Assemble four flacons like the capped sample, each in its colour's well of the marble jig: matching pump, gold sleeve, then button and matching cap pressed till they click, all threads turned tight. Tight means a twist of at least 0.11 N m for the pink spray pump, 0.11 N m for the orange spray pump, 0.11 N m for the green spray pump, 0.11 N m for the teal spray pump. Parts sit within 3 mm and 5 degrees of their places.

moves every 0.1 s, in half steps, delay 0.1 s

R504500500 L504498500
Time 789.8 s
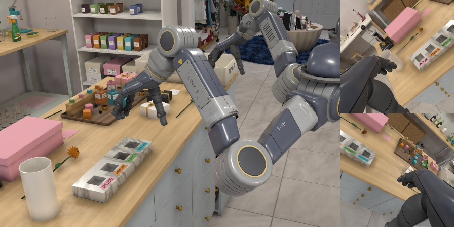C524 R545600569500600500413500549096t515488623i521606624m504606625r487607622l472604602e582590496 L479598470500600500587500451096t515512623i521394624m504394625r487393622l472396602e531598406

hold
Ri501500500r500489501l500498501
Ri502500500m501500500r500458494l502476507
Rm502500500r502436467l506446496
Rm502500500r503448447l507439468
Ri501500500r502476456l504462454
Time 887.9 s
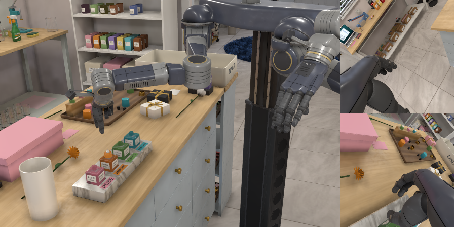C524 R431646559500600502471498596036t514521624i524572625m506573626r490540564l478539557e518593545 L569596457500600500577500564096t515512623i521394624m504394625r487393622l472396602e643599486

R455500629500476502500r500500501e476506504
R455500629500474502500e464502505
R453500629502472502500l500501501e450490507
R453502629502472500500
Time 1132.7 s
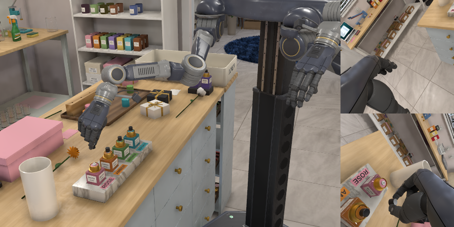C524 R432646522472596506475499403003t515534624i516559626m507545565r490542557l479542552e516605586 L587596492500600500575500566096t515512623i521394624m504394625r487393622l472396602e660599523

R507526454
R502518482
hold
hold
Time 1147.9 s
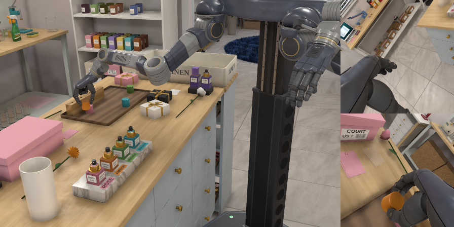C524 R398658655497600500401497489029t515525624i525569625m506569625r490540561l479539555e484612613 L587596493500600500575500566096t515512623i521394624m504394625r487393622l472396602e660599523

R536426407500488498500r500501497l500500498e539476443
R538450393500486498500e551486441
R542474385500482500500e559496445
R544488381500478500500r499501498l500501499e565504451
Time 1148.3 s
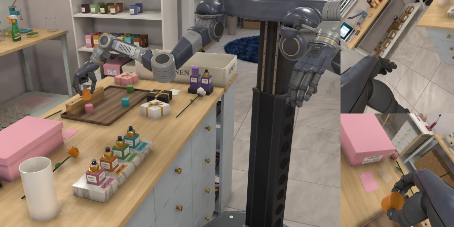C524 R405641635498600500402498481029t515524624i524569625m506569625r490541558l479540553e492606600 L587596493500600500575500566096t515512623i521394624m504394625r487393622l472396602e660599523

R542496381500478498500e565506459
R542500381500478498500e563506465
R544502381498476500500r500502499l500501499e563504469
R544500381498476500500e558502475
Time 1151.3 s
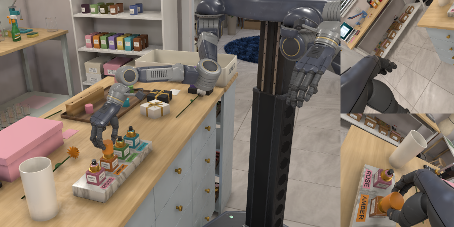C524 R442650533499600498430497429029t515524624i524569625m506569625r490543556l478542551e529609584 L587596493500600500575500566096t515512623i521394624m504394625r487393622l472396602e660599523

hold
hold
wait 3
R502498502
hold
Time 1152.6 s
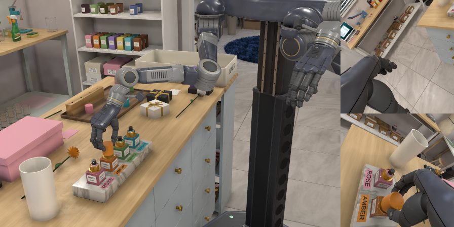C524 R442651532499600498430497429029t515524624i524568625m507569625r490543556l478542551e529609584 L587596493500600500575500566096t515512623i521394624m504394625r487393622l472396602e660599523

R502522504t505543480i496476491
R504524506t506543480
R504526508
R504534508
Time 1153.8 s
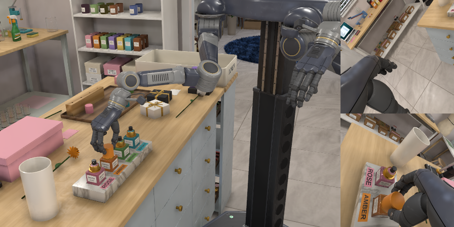C524 R442654533498600497430497429028t514525624i524568625m505569625r490543556l478542551e530611585 L587596493500600500575500566096t515512623i521394624m504394625r487393622l472396602e660599523

R502486502
R502482502
R502486504
hold
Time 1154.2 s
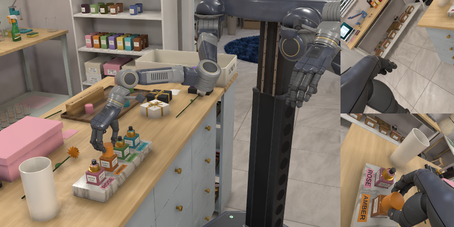C524 R442652532499600498430498429028t514525624i524568625m505569625r490543556l478542551e530610584 L587596492500600500575500566096t515512623i521394624m504394625r487393622l472396602e660599523

hold
hold
R500506502t504534487i497482495m500483494
R500512504t501512497i499494498m500494498
R502508504t500499500i500501500m500501500
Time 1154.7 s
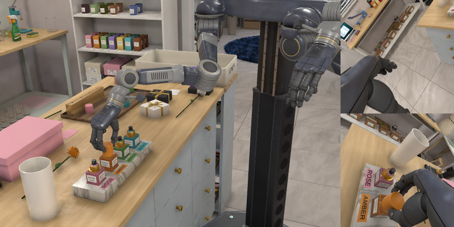C524 R442653532499600498430497429029t514525624i524568625m505569625r490543556l478542551e529610585 L587596492500600500575500566096t515512623i521394624m504394625r487393622l472396602e660599523

Rt500498500i500502500m500502500
R502494502t500498500i500503500m500503500
R500486502t500497500i500504500m500504500
R500462504t501489500i500509500m500510500r500498504l500499504
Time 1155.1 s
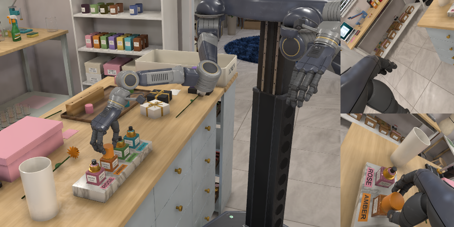C524 R442653532499600498430497429034t514522624i525571625m505572625r490543556l478542551e530611585 L587596493500600500575500566096t515512623i521394624m504394625r487393622l472396602e660599523

R500440512t501492500i499507500m501508500r500499504l500499503e500470488
R501444548500502500500t501495500m501503500r500498507l501498506
R500460590t501500500r500500504l500500503
R498480618500504498500m500499500r500500503l500500503
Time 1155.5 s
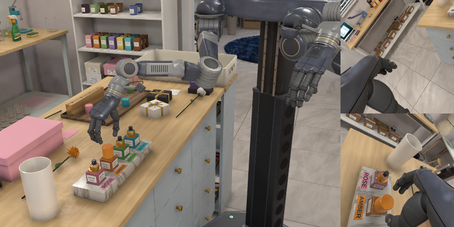C524 R442643536498600498429497429051t514513624i524579625m506580625r490541560l478540555e531607583 L587596492500600500575500566096t515512623i521394624m504394625r487393622l472396602e660599523

R497494628500506498500r500500502l500500502e506514504
R497500632500506500500t500501500r500500502e502514506
R497500632502506500500e492516508
R497502632502506500500r500500502l501500501e480516510
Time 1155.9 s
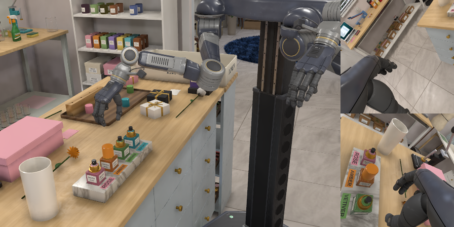C524 R441640563498600497427497432050t515514624i524579625m506579625r490541564l478540558e533610584 L587596493500600500575500566096t515512623i521394624m504394625r487393622l472396602e660599523

R499502632500508498500r500499501e470514509
R497500632500508498500r500499501e462510509
R497500630502508500500l500499501e454508513
R497500630502508500500e446508517
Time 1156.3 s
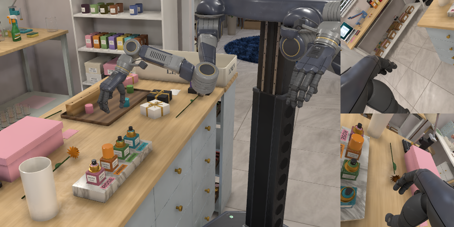C524 R441641591498600497423497436049t515515624i524579625m506579625r490540566l479540559e527613586 L587596493500600500575500566096t515512623i521394624m504394625r487393622l472396602e660599523

R499500630500508498500e434506523
R497500630500508498500e425504529
R497500630502508500500e421504536
R497500630502508500500e417502546
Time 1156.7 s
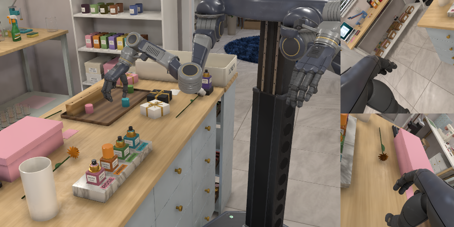C524 R440641620498600498419497441049t515515624i524579625m506579625r490540566l478539560e512614591 L587596493500600500575500566096t515512623i521394624m504394625r487393622l472396602e660599523

R499500630500510500500e413500556
R499500628500508500500e413496568
R497502628500508500500
R497506630500508500500
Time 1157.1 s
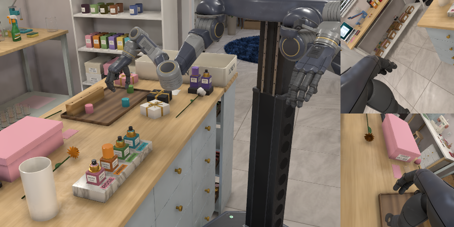C524 R440641648498600499415497447049t515515624i524579625m506579625r490540566l478539560e493614603 L587596493500600500575500566096t515512623i521394624m504394625r487393622l472396602e660599523

R499514628500506500500
R500530624502506500500e448504591
R500550614502506500500e464508583
R498572590e487522568
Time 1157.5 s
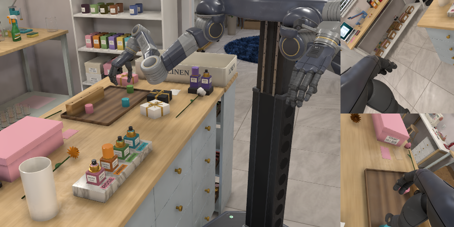C524 R439644676498600499413498451049t515515624i524579625m506579625r490540566l478539560e479615624 L587596493500600500575500566096t515512623i521394624m504394625r487393622l472396602e660599523

R501588564500502500500e503532548
R501580536e512530524
R502562516e514524508
R502534504e508512498
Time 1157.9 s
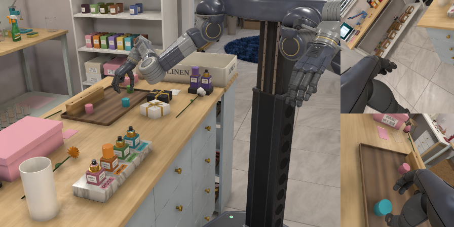C524 R438662691498600498412498452049t515515624i524579625m506579625r490540566l478539560e477620636 L587596493500600500575500566096t515512623i521394624m504394625r487393622l472396602e660599523

hold
hold
R502498502
R502502502
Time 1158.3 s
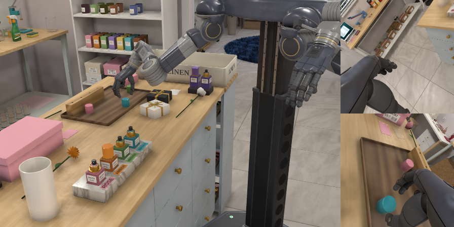C524 R439666691498600499412498453049t515515624i524579625m506579625r490540566l478539560e478622636 L587596493500600500575500566096t515512623i521394624m504394625r487393622l472396602e660599523

R500518502
R500532502
R500534502
R502530502
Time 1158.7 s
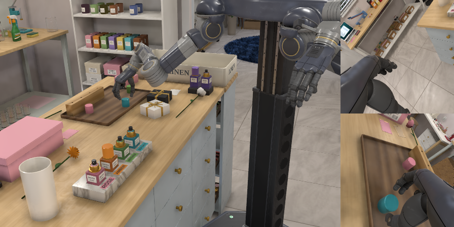C524 R438670691498600499412498452049t515515624i524579625m506579625r490540566l478539560e479623636 L587596493500600500575500566096t515512623i521394624m504394625r487393622l472396602e660599523

R502518502
hold
hold
hold
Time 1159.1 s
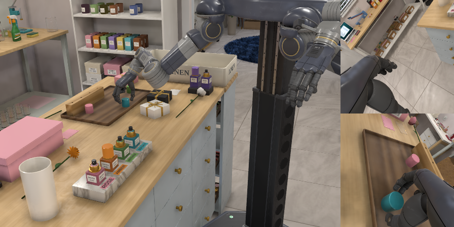C524 R438674692498600499412498453049t515515624i524579625m506579625r490540566l478539560e481625636 L587596493500600500575500566096t515512623i521394624m504394625r487393622l472396602e660599523

hold
hold
R502500500
hold
R502500500
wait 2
Rt500505500i500495500m500495500
hold
Rt500505500i500495500m500495500
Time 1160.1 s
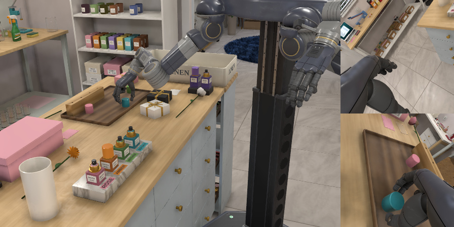C524 R438674691498600499412498453045t515517624i524577625m506577625r490540566l478539560e481625636 L587596493500600500575500566096t515512623i521394624m504394625r487393622l472396602e660599523

Rt500504500i500495500m500495500
Rt500504500i500495500m500495500
Ri500495500m500495500
Rt500501500i500495500m500495500
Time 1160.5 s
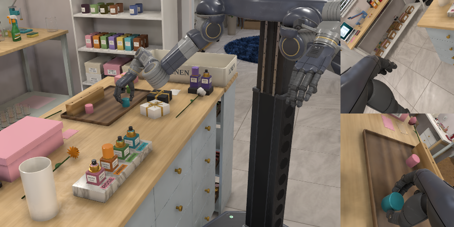C524 R438674691498600499412498453034t515521624i524571625m506571625r490540566l478539560e481625636 L587596493500600500575500566096t515512623i521394624m504394625r487393622l472396602e660599523

Ri500499500m500499500
Rt501515497i499495499m500494498r500500499l501501498
Rt502529492i499489497m500489495r500500497l501500497
Rt504536487i498484495m499484493
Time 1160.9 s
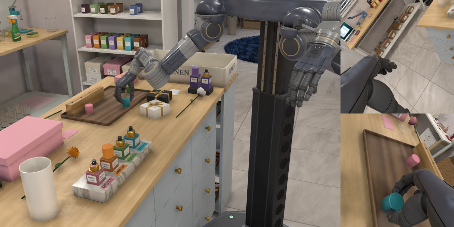C524 R438674691498600499412498453032t515522624i523569626m506569626r490540565l479539559e481625636 L587596493500600500575500566096t515512623i521394624m504394625r487393622l472396602e660599523

Rt503533488i498483495r500500497l501500497
R502480500t504534487i497481494m499482493r500500497
R502448498l501501497e488480492
R502418488i498481494r500500497e482468484
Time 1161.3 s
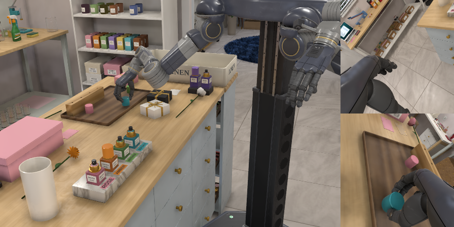C524 R439669691498600499412498453029t515524624i523569625m505569625r490540561l479539555e480623635 L587596493500600500575500566096t515512623i521394624m504394625r487393622l472396602e660599523

R507394470e483462474
R511392446r500501497l500500498e493464456
R514404420500498500500e507470436
R516428398500496500500e526478418
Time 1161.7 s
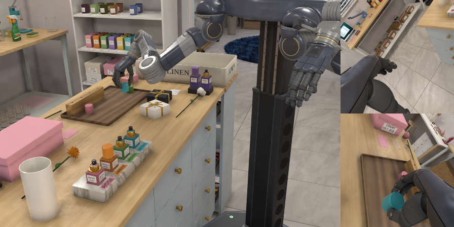C524 R440649682498600499412498452029t515524624i524569625m505569625r490540559l479540553e478617630 L587596493500600500575500566096t515512623i521394624m504394625r487393622l472396602e660599523

R520454384500494498500t503534487r499501498l500501499
R520474376498494498500
R520488372498494500500e586504404
R522498372500494500500r500502499l500501499e600502410
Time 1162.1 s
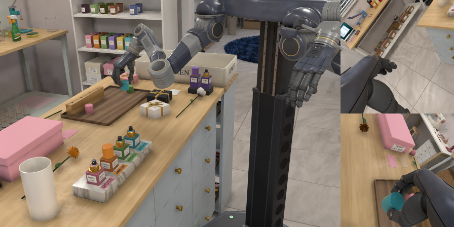C524 R444640655498600499414498449029t515524624i524569625m505569625r490541557l479541552e488615610 L587596493500600500575500566096t515512623i521394624m504394625r487393622l472396602e660599523

R522500374500494500500e610502422
R520500372498492500500e613502436
R520500372498492500500e615500448
R520500372498494498500e613498460
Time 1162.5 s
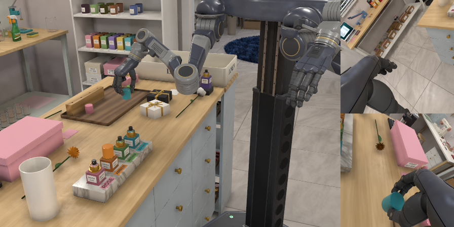C524 R449640627498600499417498445029t515524624i524568625m505569625r490543556l478542551e512616592 L587596493500600500575500566096t515512623i521394624m504394625r487393622l472396602e660599523

R520500372498494500500e607496474
R520500372500494500500e598496486
R520498372500494500500e586494494
R518500376498494500500e572494497
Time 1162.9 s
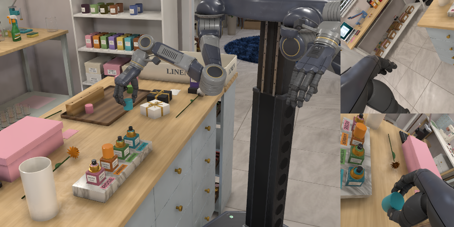C524 R454640598498600499419498441029t515524624i524568625m505569625r490543556l478542551e535615586 L587596492500600500575500566096t515512623i521394624m504394625r487393622l472396602e660599523

R518504382498496500500e556496501
R516512406e544500503
R511526442500498500500e530506507
R505532474
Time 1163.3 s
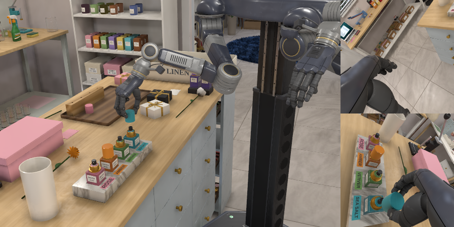C524 R457642574499600499421498439029t515524624i524568625m505569625r490543556l478542551e549614586 L587596492500600500575500566096t515512623i521394624m504394625r487393622l472396602e660599523

R500528494
R500520504
R500514504
R500508502
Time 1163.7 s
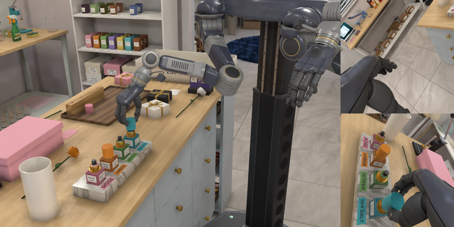C524 R458648572499600499421498439029t515524624i524568625m505569625r490543556l478542551e551617588 L587596493500600500575500566096t515512623i521394624m504394625r487393622l472396602e660599523

R500504502
hold
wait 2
Rt505534487i497480493
hold
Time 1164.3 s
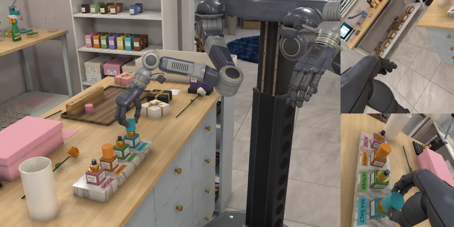C524 R458649571499600499421498439029t515524624i524568625m505569625r490543556l478542551e551618589 L587596493500600500575500566096t515512623i521394624m504394625r487393622l472396602e660599523

R500498504
hold
hold
R500500504
R500502504
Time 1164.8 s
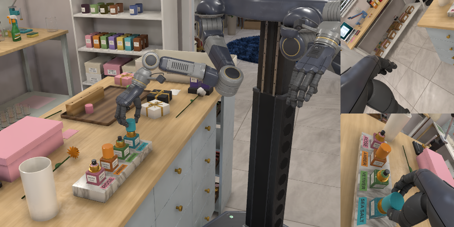C524 R458649572499600499421498439029t515524624i524568625m505568625r490543556l478542551e551618589 L587596493500600500575500566096t515512623i521394624m504394625r487393622l472396602e660599523

R500504504
R500506504498500500500
R500508502
R500510502
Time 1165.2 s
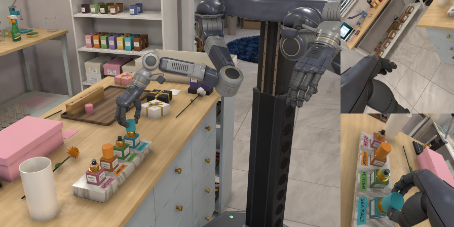C524 R457650572499600498421498439029t515524624i524568625m505568625r490543556l478542551e551618589 L587596493500600500575500566096t515512623i521394624m504394625r487393622l472396602e660599523

hold
hold
hold
R500506504t505541481i496476491m500479491
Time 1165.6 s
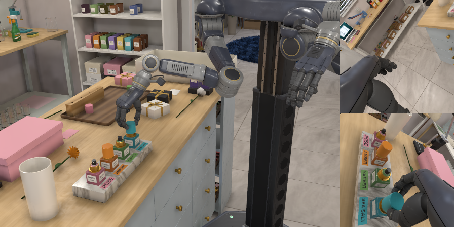C524 R457651572499600498421498439029t515524624i524568625m505568625r490543556l478542551e551619590 L587596493500600500575500566096t515512623i521394624m504394625r487393622l472396602e660599523

R500514504t505543481m500478491
R502518504t505543480i497475491
R502518504
R502518506
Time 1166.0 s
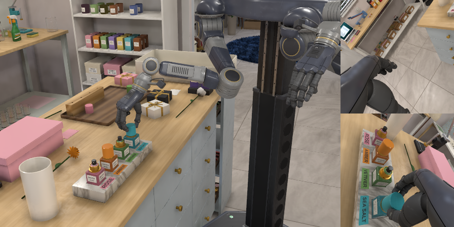C524 R457654572498600498421497439029t515524624i523568625m505568625r490543556l478542551e551620591 L587596493500600500575500566096t515512623i521394624m504394625r487393622l472396602e660599523

R502522506
R500524506
R500526506t505543480i496477492m500478490
hold
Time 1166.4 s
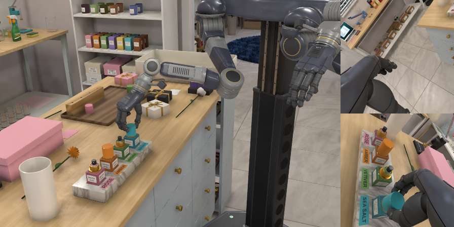C524 R457654572497600497421496439028t515525624i524568625m505568625r490543556l478542551e552621591 L588596493500600500575500566096t515512623i521394624m504394625r487393622l472396602e660599523

hold
R500516506e504498498
R500506504
R500500504
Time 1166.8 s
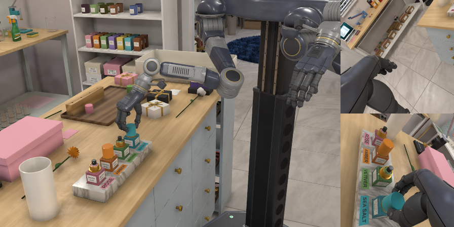C524 R457654572498600497421497439029t515525624i523569625m505568625r490543556l478542551e551621591 L587596493500600500575500566096t515512623i521394624m504394625r487393622l472396602e660599523

R500492502
R502486502
R502484504
hold
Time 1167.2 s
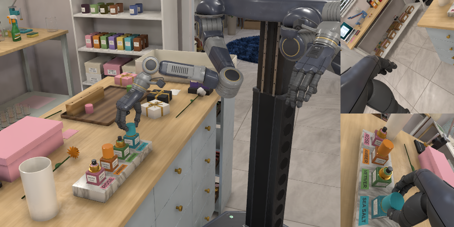C524 R457653572499600498421498439029t515524624i523568625m505568625r490543556l478542551e551620590 L587596492500600500575500566096t515512623i521394624m504394625r487393622l472396602e660599523

hold
hold
hold
R500506502t502524493i499488497m500488496
R500512502t499500500i500499500m500499500
